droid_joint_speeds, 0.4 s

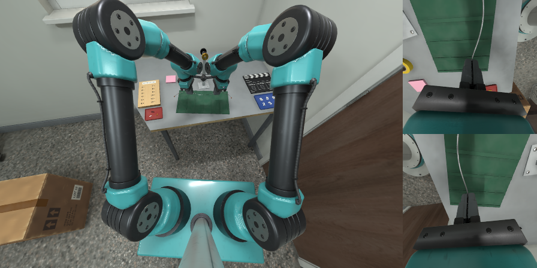R joints -18 48 96 -16 40 -76, 656 -60 128, 1 16 -99, 96 28 6, 1. L joints -15 46 98 -18 40 -74, 651 105 129, 1 -15 -99, -98 21 -5, 1. Camera 35 3 723, 48 2 -88, 5 -100 0

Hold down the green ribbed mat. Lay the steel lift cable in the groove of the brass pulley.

[-0.03, -0.19, -0.21, 0.00, -0.01, 0.03, 0.98, -0.10, -0.22, -0.06, -0.23, -0.11, 0.57, 0.98]
